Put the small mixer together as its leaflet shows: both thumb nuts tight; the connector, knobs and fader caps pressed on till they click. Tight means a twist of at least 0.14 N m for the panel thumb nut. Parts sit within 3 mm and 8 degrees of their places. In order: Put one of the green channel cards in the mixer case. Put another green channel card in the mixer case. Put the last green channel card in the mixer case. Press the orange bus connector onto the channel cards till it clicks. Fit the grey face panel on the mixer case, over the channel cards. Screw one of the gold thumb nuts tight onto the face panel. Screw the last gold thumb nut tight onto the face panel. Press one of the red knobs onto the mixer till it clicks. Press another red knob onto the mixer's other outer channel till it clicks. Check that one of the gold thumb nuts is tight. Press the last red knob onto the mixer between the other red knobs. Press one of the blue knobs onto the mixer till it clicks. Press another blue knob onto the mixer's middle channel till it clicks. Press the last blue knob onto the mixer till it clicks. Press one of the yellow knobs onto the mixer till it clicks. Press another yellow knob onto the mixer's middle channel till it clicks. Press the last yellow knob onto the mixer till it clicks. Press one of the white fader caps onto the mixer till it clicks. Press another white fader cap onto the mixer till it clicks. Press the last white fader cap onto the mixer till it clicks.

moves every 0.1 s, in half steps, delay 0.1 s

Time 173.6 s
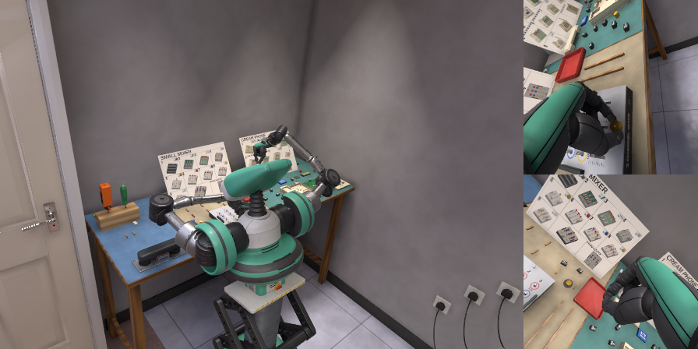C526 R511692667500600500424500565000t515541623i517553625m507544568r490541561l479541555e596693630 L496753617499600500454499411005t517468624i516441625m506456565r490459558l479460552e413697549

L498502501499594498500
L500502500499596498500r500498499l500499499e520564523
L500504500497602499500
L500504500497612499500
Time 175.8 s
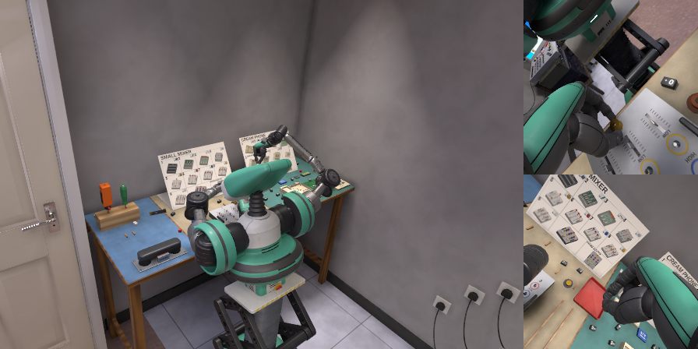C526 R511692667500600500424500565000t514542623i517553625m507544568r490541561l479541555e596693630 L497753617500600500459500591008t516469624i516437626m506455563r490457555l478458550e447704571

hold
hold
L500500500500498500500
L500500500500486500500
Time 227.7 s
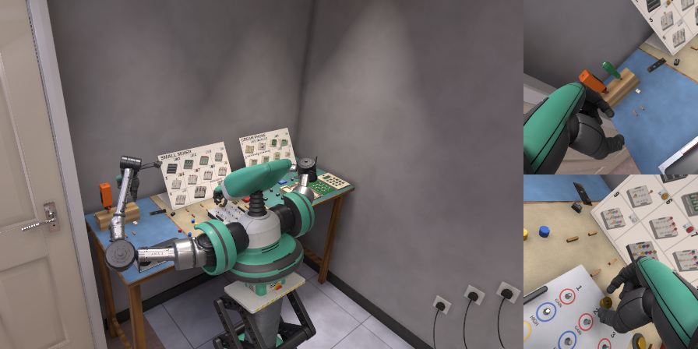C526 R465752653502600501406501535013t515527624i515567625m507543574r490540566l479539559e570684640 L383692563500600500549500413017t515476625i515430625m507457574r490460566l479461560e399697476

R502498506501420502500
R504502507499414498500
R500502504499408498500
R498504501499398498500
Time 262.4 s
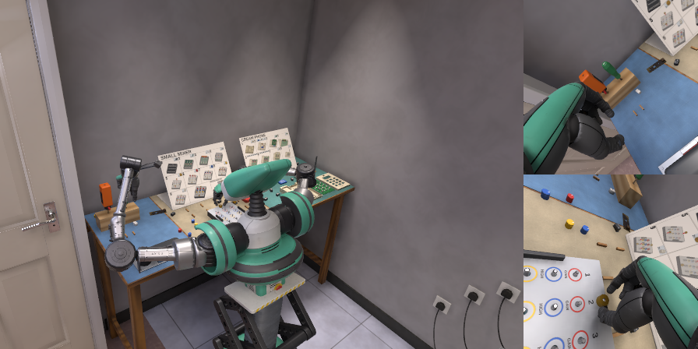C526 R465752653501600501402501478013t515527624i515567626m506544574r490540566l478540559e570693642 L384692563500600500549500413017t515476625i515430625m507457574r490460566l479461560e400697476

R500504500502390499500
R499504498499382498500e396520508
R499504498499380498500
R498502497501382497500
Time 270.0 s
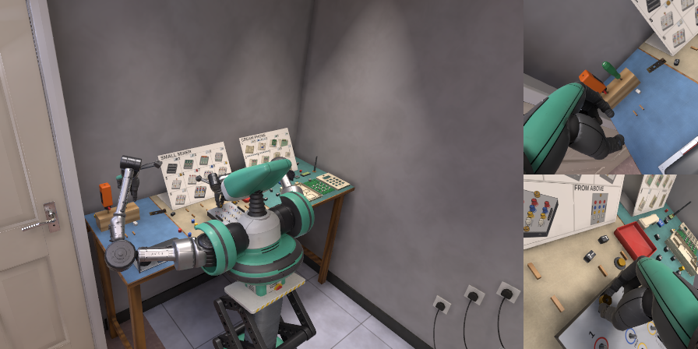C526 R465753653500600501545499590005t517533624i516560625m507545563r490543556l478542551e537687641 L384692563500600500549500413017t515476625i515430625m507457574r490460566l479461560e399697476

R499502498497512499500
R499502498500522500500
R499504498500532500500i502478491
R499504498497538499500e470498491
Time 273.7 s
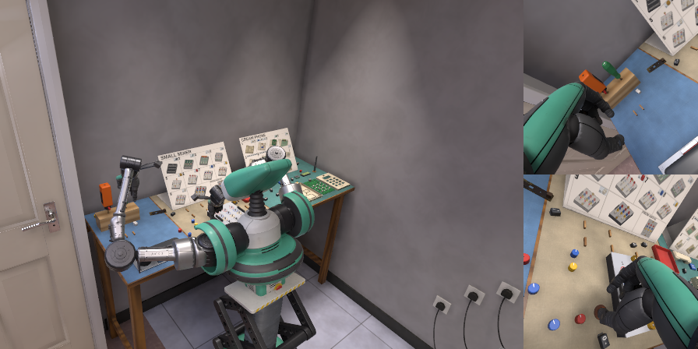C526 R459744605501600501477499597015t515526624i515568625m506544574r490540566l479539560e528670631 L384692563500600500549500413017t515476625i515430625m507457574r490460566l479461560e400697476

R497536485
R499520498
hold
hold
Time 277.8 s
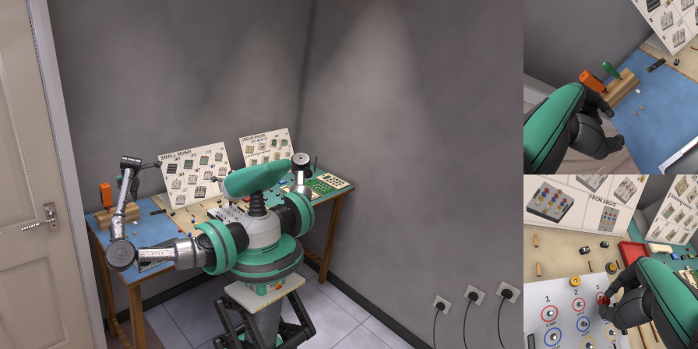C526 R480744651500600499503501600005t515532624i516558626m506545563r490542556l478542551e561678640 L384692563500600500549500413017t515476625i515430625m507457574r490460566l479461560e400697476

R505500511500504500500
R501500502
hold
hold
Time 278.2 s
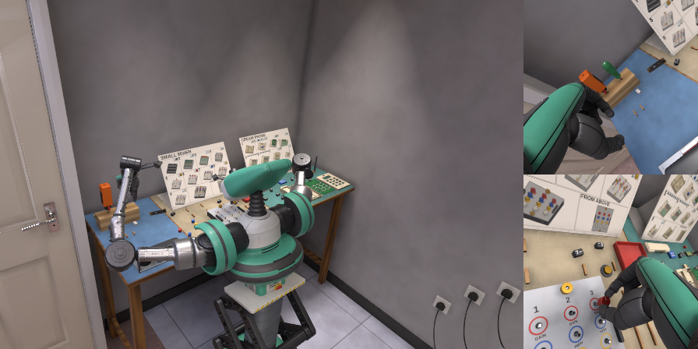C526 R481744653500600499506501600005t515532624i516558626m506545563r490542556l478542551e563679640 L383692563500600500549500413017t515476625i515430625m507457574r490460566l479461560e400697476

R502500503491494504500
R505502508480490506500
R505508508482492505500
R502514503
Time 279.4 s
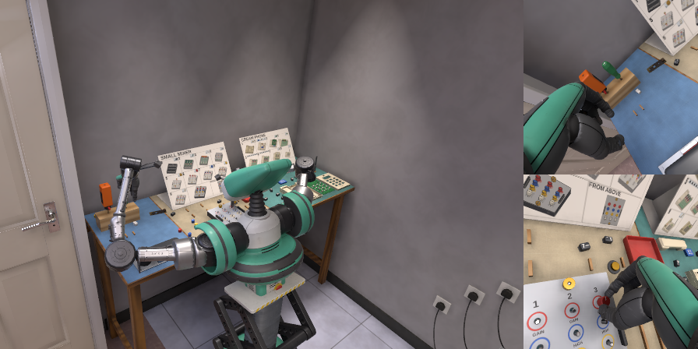C526 R481749654497599489501511599005t515532624i516558626m506545563r490542556l478542551e567683640 L383692563500600500549500413017t515476625i515430625m507457574r490460566l479461560e400697476

R500506500
R500506500
R500508500
R500506500
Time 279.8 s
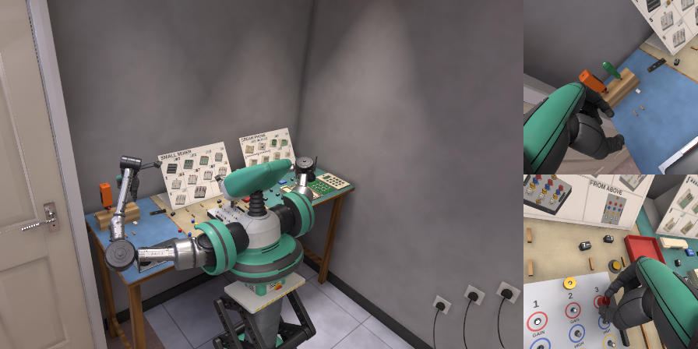C526 R481751654497599489500511599005t515532624i516558626m506545563r490542556l478542551e567684641 L383692563500600500549500413017t515476625i515430625m507457574r490460566l479461560e400697476

R502504499
hold
hold
hold
Rt500504499i501496499
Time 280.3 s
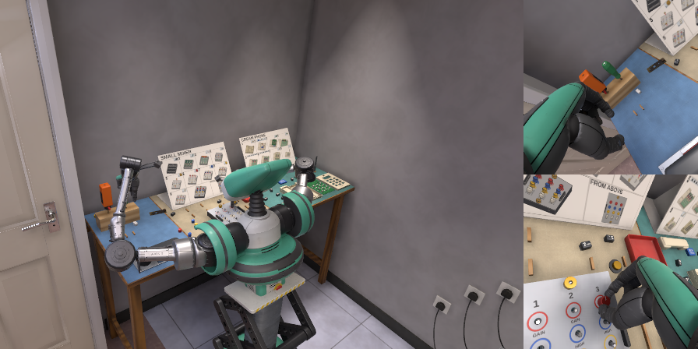C526 R481751654497599489500511599005t516531625i516558626m506545563r490542556l478542551e567684641 L383692563500600500549500413017t515476625i515430625m507457574r490460566l479461560e400697476

Rt499500500i500499500
Rt500499500i500501500
Rt500499500i499502500
Rt500498500i499502500
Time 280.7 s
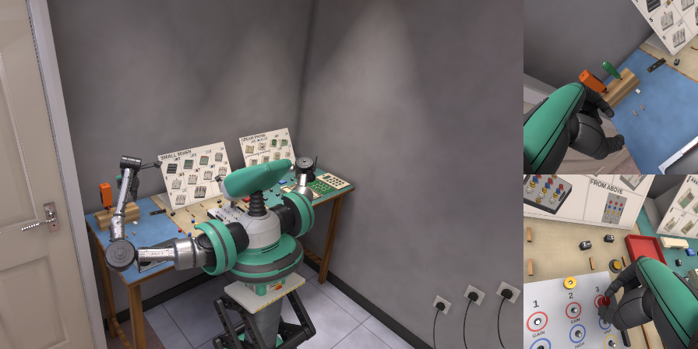C526 R481751654497599489501511599008t516530625i516559626m506545563r490542556l478542551e567684641 L383692563500600500549500413017t515476625i515430625m507457574r490460566l479461560e400697476

R500500500t500498500i500503500
Rt500496500i500506500m500498503r500500503l500499503
Rt500498500m500499503r500499504
Rt500500499m500499507r501497504l501498506
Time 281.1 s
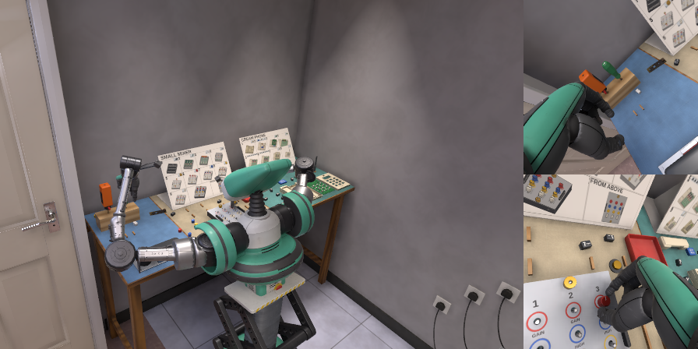C526 R481751654498599489501511599013t515526625i516564626m507544565r490542558l478541552e567684641 L383692563500600500549500413017t515476625i515430625m507457574r490460566l479461560e400697476

Rt500501500m500500505r500499505l500499503
Rl500500503
Rm500500502r500501503l500500502
Rm500500502r500500502
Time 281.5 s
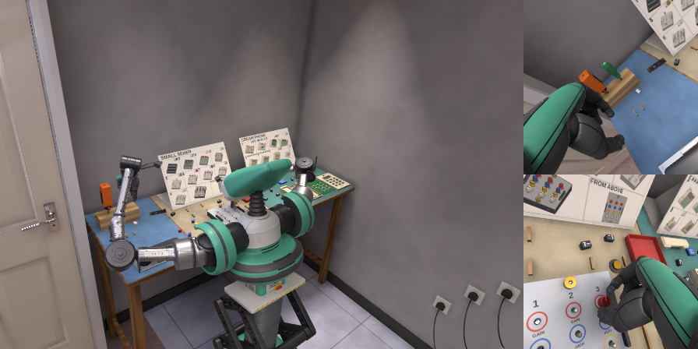C526 R481751654497599489501511599013t515527625i515567626m507544570r490541563l478540557e567684641 L383692563500600500549500413017t515476625i515430625m507457574r490460566l479461560e400697476

Rm500500502r500500502
R501496497506500498500m500500502l501500501
R500490496518500495500m500500502r500500501e484484498
R500484496523500495500e482482498
R498482497l500499501e491482497
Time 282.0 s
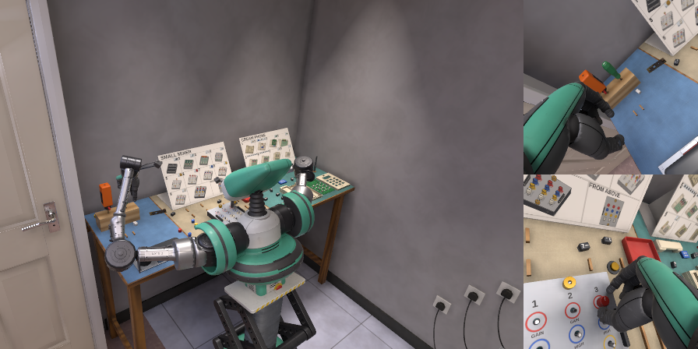C526 R481750654499600496501504600013t515527625i515567626m507543573r490541565l479540559e566683641 L384692563500600500549500413017t515476625i515430625m507457574r490460566l479461560e400697476

R499488498
hold
hold
hold
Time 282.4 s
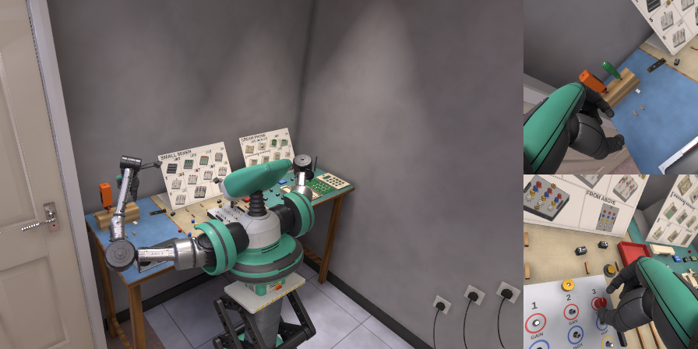C526 R481748654500600500501500600013t515527625i515567626m507543574r490541566l478539560e564681640 L383692563500600500549500413017t515476625i515430625m507457574r490460566l479461560e400697476

R500498500
Rt500504500i500495500
Rt499506500i500493500
Rt499506499i500493499
Rt500506499i501492499
Rt500505500i501494500
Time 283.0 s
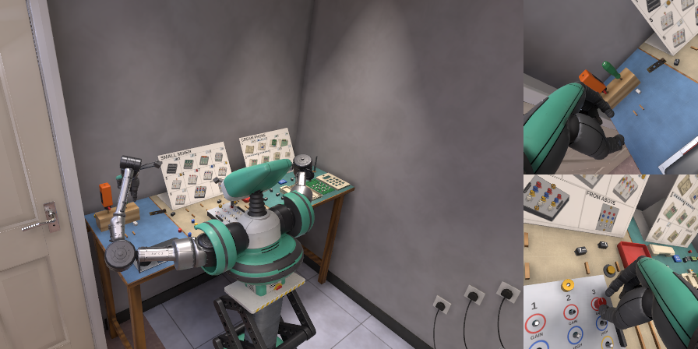C526 R481748654500600500501500600005t515532625i515560626m507543574r490541566l478539560e564681640 L383692563500600500549500413017t515476625i515430625m507457574r490460566l479461560e400697476

Ri500495500
Rt500504500i501495500
Rt500505500
Rt500505500
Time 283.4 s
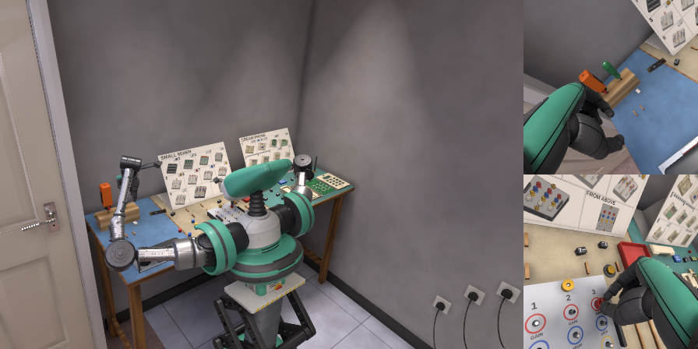C526 R481748654500600500501500600000t515537625i516554626m507543574r490541566l478539560e564681640 L383692563500600500549500413017t515476625i515430625m507457574r490460566l479461560e400697476

R499502498t500502500i500497499
R498504497t501506498i501493498l500500499
R498508497t501505498m500500497r500500497l501500497
R501510497i501494498
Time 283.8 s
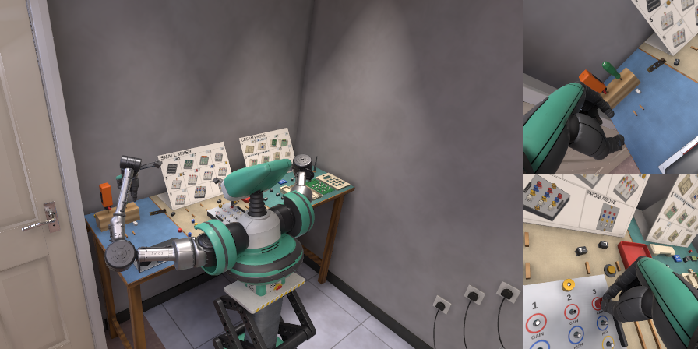C526 R481748654500600500501500600000t515540625i517552626m507543574r490541566l478539559e564681640 L383692563500600500549500413017t515476625i515430625m507457574r490460566l479461560e400697476

R501510497500496500500i500494498m500500497r500500497l501501498
R502508499500494500500t501508498i501491497m500500497r500501498l500501498
Rr500501498
R502508499m500500498r500501498
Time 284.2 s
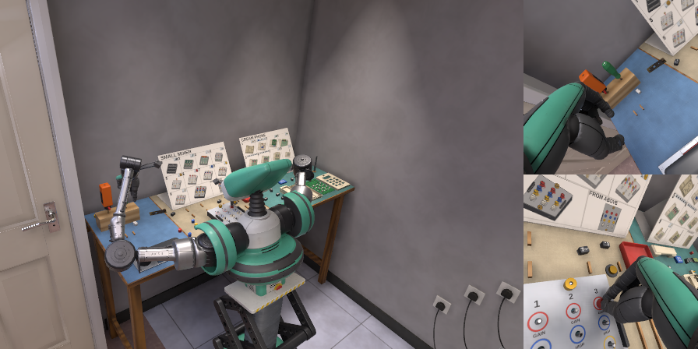C526 R481749654500600501499499600000t515540625i517551625m507544570r490541562l479540556e564681640 L384692563500600500549500413017t515476625i515430625m507457574r490460566l479461560e400697476

R502512499l500500499
R502516499t501508497
R502522499
R502528499
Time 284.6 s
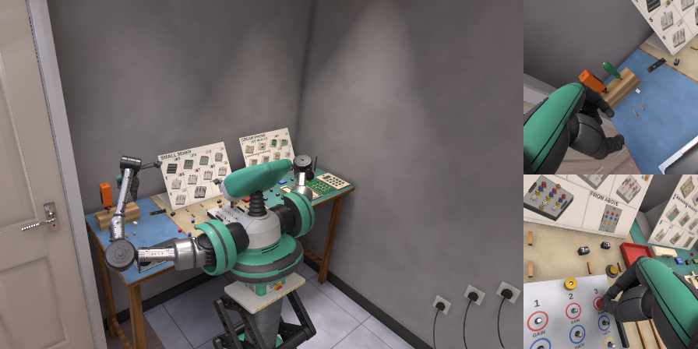C526 R481749654499600501498499600000t515540625i517551625m507544568r490542560l478540555e565681640 L384692563500600500549500413017t515476625i515430625m507457574r490460566l479461560e400697476

hold
hold
R502518499
R502510499
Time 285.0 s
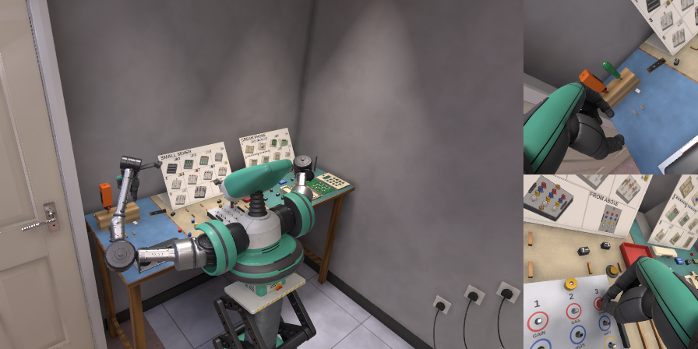C526 R481749654499600502498498600000t515540624i517551625m507544568r490542560l478540555e564682640 L384692562500600500549500413017t515476625i515430625m507457574r490460566l479461560e400697476

R502502499
R502494499
R502492499
R501490497i501493498
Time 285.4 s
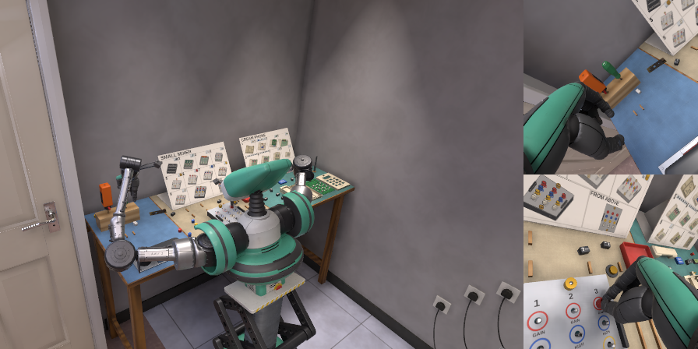C526 R481749654500600500498500600000t515540624i517550625m507544568r490542560l478540555e565682640 L383692563500600500549500413017t515476625i515430625m507457574r490460566l479461560e400697476

Rt501509497i501492497m500501499r500500499
Ri501493498l500501499
Rt501507499i501496499m499500500l501500500
R501500502t501509498i501494498m500499502r500500501l501500501
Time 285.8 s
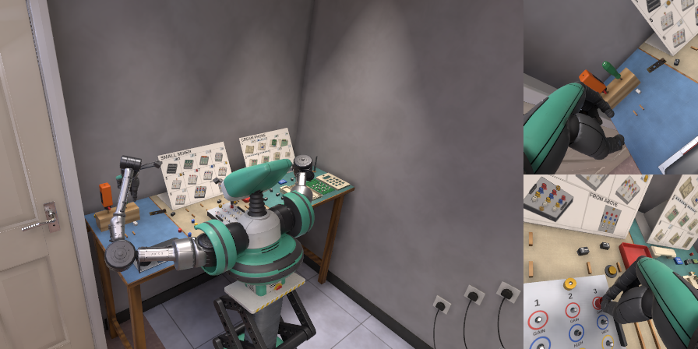C526 R481748654500600500498500600000t515540624i517550625m507544567r490542560l478540554e565681640 L383692563500600500549500413017t515476625i515430625m507457574r490460566l479461560e400697476

Rt501514496i502488496m500500499r500500499l500500499
Rt501510497i501491497
Rt501503498i501498499
Rt501502499i501499500r499500500l501500500
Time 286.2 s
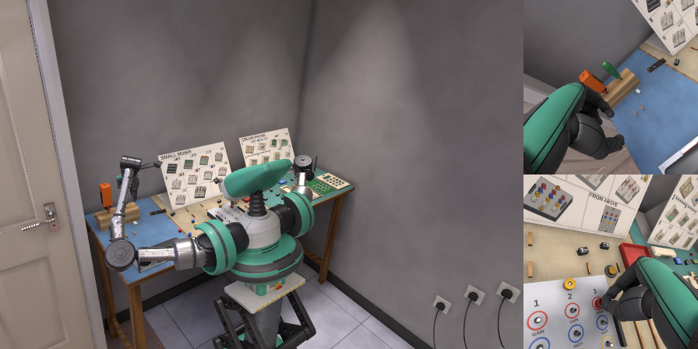C526 R481748654500600500498500600000t514541625i517551625m506544566r490542559l478540553e565681640 L383692563500600500549500413017t515476625i515430625m507457574r490460566l479461560e400697476

Rt501496499i500506501m500499503r500500502l501500502
Rt500490500i498514501m500500506r500497504l500499503
Rt500488500i498516500m500500506r500499506
Rm500500505
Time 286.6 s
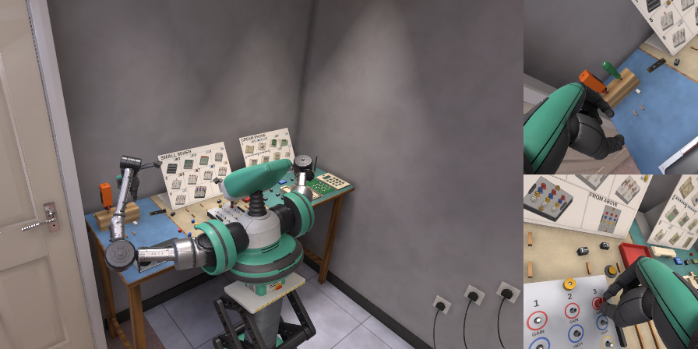C526 R481748654500600500498500600003t515533624i516558627m506544571r490540562l478540556e565681640 L383692563500600500549500413017t515476625i515430625m507457574r490460566l479461560e400697476

Rm500500502r500501503l500500502
Ri499502500m500500501
hold
R500504500l501500502
R499512498500504500500
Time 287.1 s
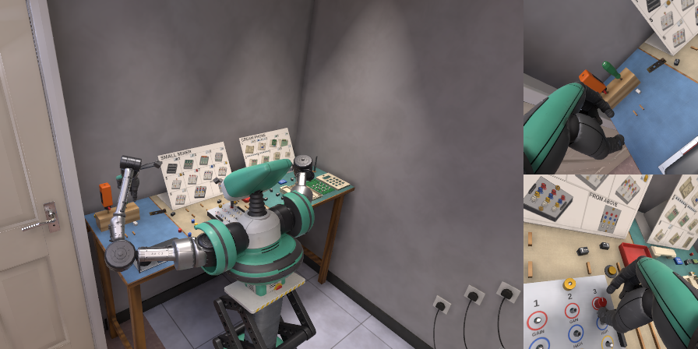C526 R481748654500600500498500600014t515527624i515567626m506544574r490540566l478540558e565681640 L383692563500600500549500413017t515476625i515430625m507457574r490460566l479461560e400697476

R501518497500506500500
R502520499
R500518500t500501500
hold
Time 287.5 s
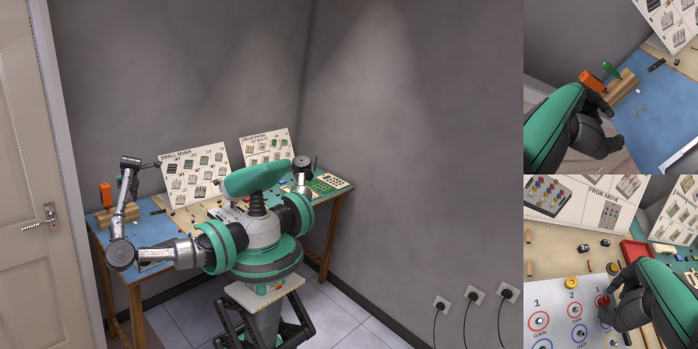C526 R481751654500600500501500600014t515526625i515567626m507544574r490540566l479539559e564682641 L383692563500600500549500413017t515476625i515430625m507457574r490460566l479461560e400697476

hold
hold
Rt500505500i500495500
hold
Rt500505500i501494500
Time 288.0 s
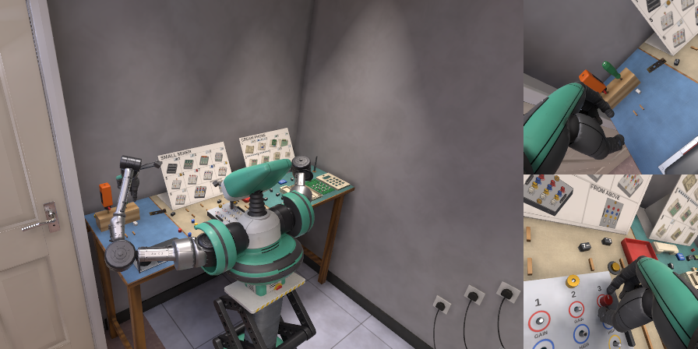C526 R481752654500600500501500600011t515528625i515566626m507544574r490540566l479539559e563683641 L383692563500600500549500413017t515476625i515430625m507457574r490460566l479461560e400697476

Rt500505500i501494500
Rt500500499i501494500
Rt500504498i500496498
Rt501506498i501494497m500500497r500500497l500500498
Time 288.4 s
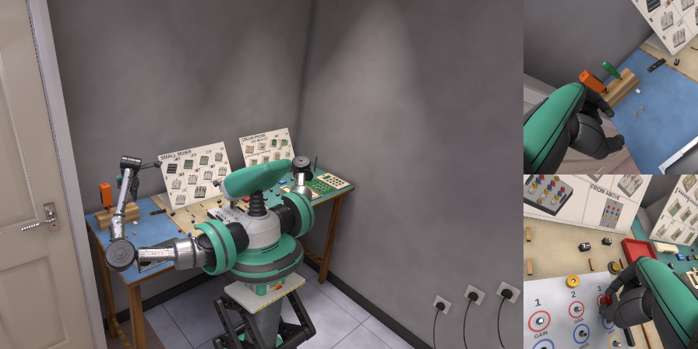C526 R481752654500600500501500600005t515532625i516561627m507544574r490540566l479539559e563683641 L383692563500600500549500413017t515476625i515430625m507457574r490460566l479461560e400697476

Rt501506499i501496498
R502498499t501505499m500500497r500500497l500500497
R502496499i500496499m500500497r500500497
R500492500r500501498l500501498
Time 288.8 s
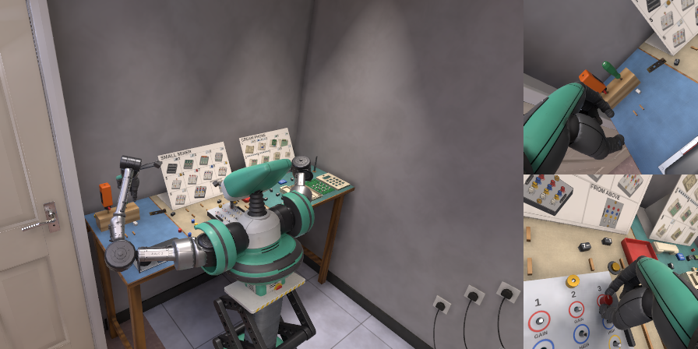C526 R481752654500600500501500600005t515532624i516560625m507544571r490540563l479540557e563683641 L383692563500600500549500413017t515476625i515430625m507457574r490460566l479461560e400697476

R500490500e498490497
R500490500
Ri501494499m500500499r500500499
Rt500506498i501494498l500500499
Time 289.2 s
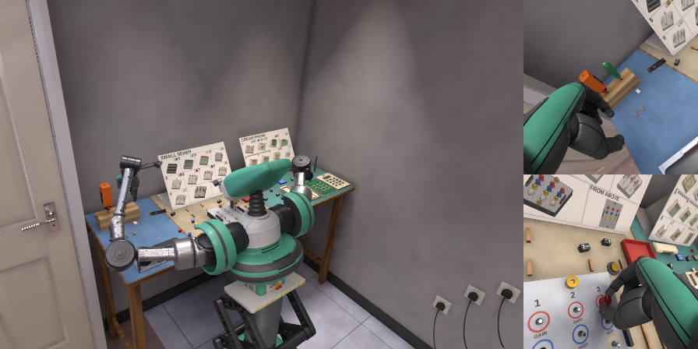C526 R481751654500600500501500600005t515532624i515561626m507544569r490541561l478540555e563682641 L383692563500600500549500413017t515476625i515430625m507457574r490460566l479461560e400697476

Rt500506499i501493498m500500498
Rr500501499
Rt500505499i500495499 Lt500498500i500501500
Rt500502499i500498499m500500501r499500500 L505504504500492500500t500496499i500502500
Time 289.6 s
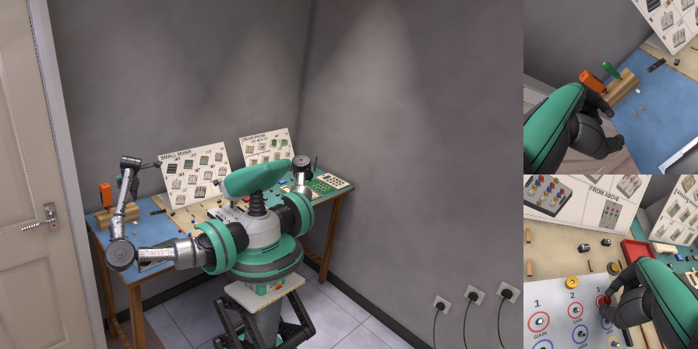C526 R481751654500600500501500600005t515532625i516560626m507544567r490541560l478541554e563682641 L383692563500600500549500413017t515476625i515430625m507457574r490460566l479461560e400697476

Rt500500499i500501500r500499501 L512512511500484500500t501492498i501506499m500500498r500500498l500500498
Rt500499500i500501500 L524528525500466500500t500499500i500499500m500500501r500501500l500501500
R502496499t500498500i500502500 L536544537500450500500t500498500i500502500m499500500r500500499l501500500
R502488499t500497500i500502500 L547560551498430501500t499504501i499499501m500500501r500500501
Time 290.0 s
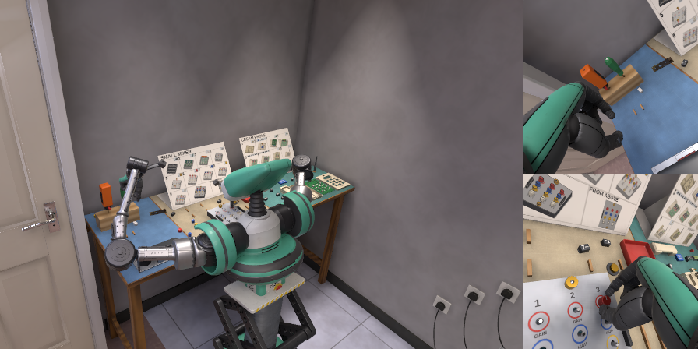C526 R481751654500600500501500600007t515531624i515562626m507544568r490541560l478540554e563681640 L386696566500600500563500422011t515471624i516432625m507457573r490460565l478461559e399697477

R503474501t500496500i499504500 L556570561498416501500
R508448505500494500500t500498500m500500502r500500502l500500502 L563578569500406500500m500500501l500500501e484480611
R515424509500486500500t500499500i500503500 L567580571500404500500t500501500e496448615
R534402516502472499500m500500502r500500503 L565576567501408502500
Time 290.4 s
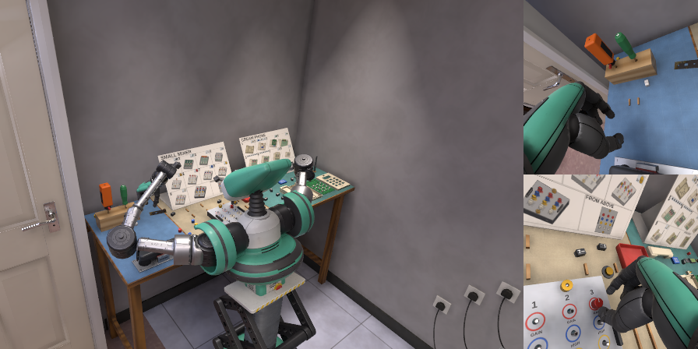C526 R482744654500600500498500600012t515528624i515566626m507544569r490541562l478540555e566680640 L398711578501600500595499470014t515474624i515432626m506457574r490460566l479461560e396696493

R550392522502460499500m499500502l500500502 L562572562499410503500
R566388529503450501500m499500502r500500502 L559574562500408500500e548412626
R571386533503444501500m500500502r500500502 L559574565500406500500e562430632
R575384535502440499500m500500502l500500501 L561582565500406500500e571460635
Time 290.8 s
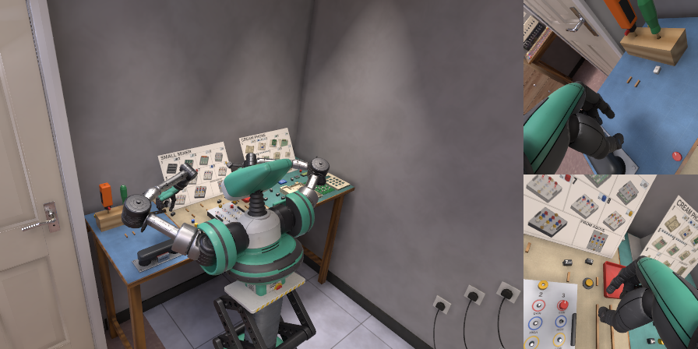C526 R492722659500600500470499595013t515528624i515567626m506544572r490541564l478540558e583682635 L410726591500600500595500533014t515474624i515432626m506457574r490460566l479461560e401680517

R575386535502440499500l501499502 L560588563500410500500e574484626
R568394532502444499500 L543586548501430502500e566492595
R560408526502452499500m500499501 L528584529501458502500e551498564
R542432518502464499500 L512566511502480499500e526504533
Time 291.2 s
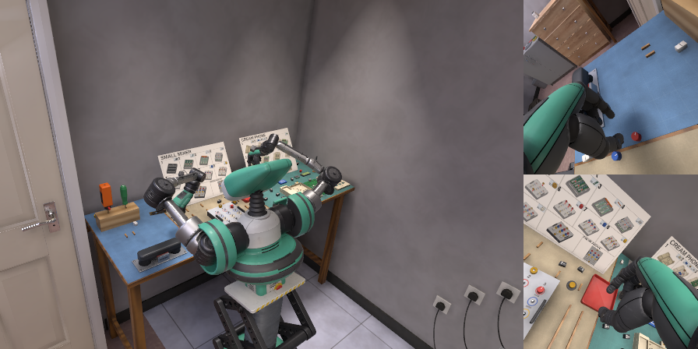C526 R506701665500600500435500576013t515528624i515567626m506544573r490541566l479539559e597689629 L420743602499600499563501578014t515474624i515432626m506457574r490460566l479461560e415675542

R528456510502476499500m500500501 L504544502
R513478506502488499500 L500522500
R506492501
hold
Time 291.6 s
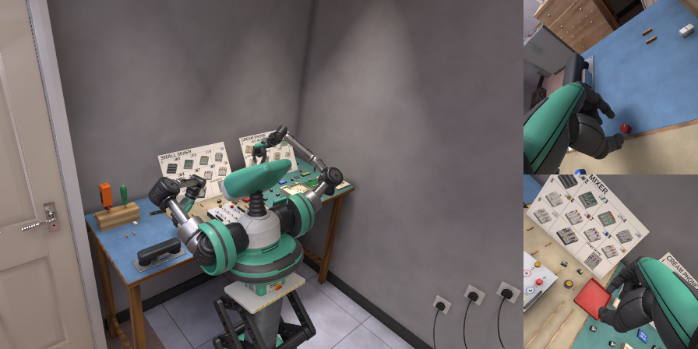C526 R511692667500600500424500565012t515528624i515567626m506544574r490541566l479539559e598689628 L421752603500600500559500581014t515474624i515432626m506457574r490460566l479461560e418676547

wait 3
L500500500
R499500498
hold
hold
L499504498
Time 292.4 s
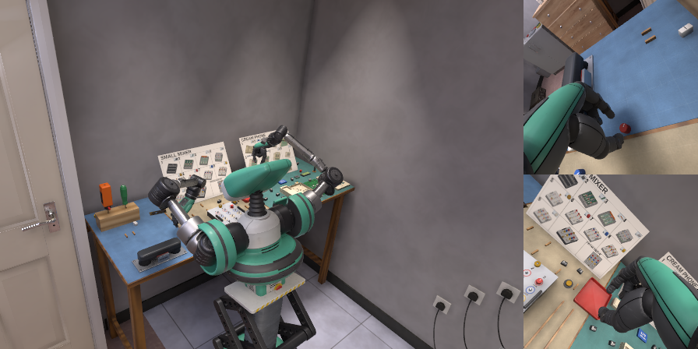C526 R511692667500600500424500565012t515528624i515567626m506544574r490541566l479539559e598689628 L421752603500600500559500581014t515474624i515432626m506457574r490460566l479461560e418677547

L499508498
L501518497
L501524497
R500500500 L501530497500498500500
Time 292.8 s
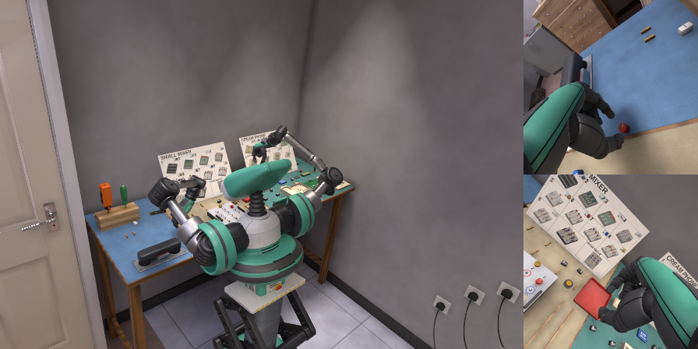C526 R511692667500600500424500565012t515528624i515567626m506544574r490541566l479539559e598689628 L421753603500600500559500581014t515474624i515432626m506457574r490460566l479461560e418677547

L499528498
L499520498
L500512500
hold
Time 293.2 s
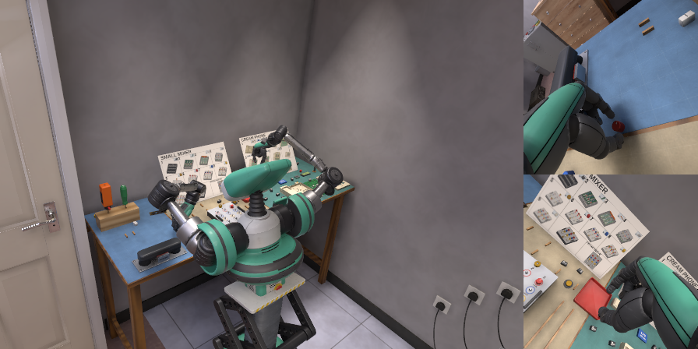C526 R511693667500600500424500565012t515528624i515567626m506544574r490541566l479539559e598689628 L421759603500600500558500581014t515474624i515432626m506457574r490460566l479461560e417680548

L500502500
hold
hold
Lt500495500i500506500
hold
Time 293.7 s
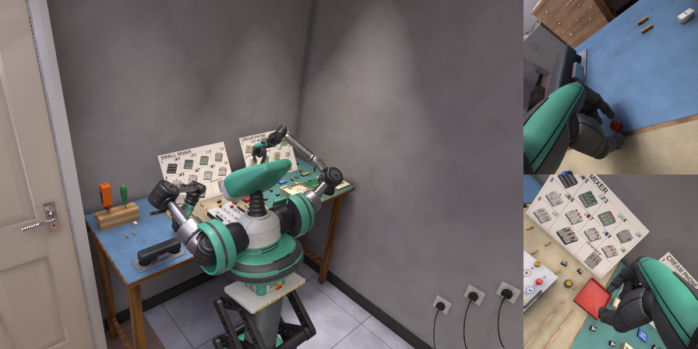C526 R511693667500600500424500565012t515528624i515567626m506544574r490541566l479539559e598689628 L421760603500600500558500581014t515474624i515432626m506457574r490460566l479461560e417681549

Lt500495500i500507500
Lt500496500i501507500
Lt500496500i501507500
Lt500499500i501504499
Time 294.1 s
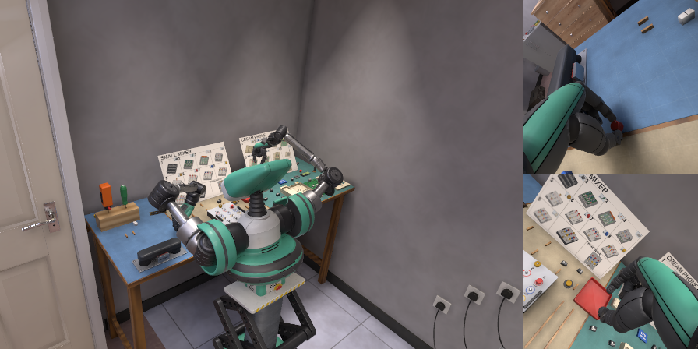C526 R511693667500600500424500565012t515528624i515567626m506544574r490541566l479539559e598689628 L421760603500600500558500581005t515469625i515440626m506457574r490460566l479461560e417681548

Lt501494498i501507497m500500498r500500498l500500498
Lt501491497i501509496m500500497r500500497
L502494499t501490497i501508497m500500497r500500497l501500497
L502482499t501489497i502509497m500500497r500500497
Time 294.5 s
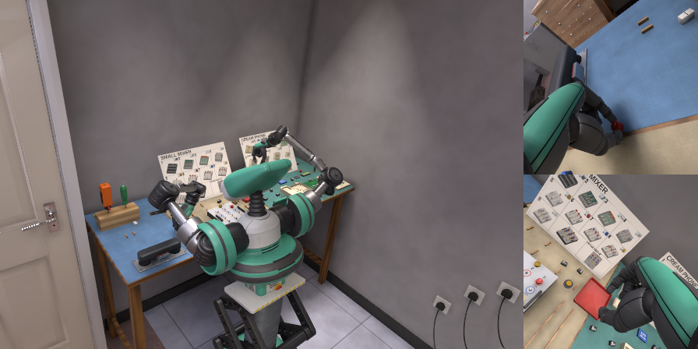C526 R511693667500600500424500565012t515528624i515567626m506544574r490541566l479539559e598689628 L421760603500600500558500581004t515469624i516442625m506456572r490460564l479461558e417681548

L508464505500504500500m500500497r500500497l501499497
L518446512500512500500t501491498m500500497r500500497
L541444533500528500500e530470514
L570456557500548500500m500500497r500499497l500500498e550474532
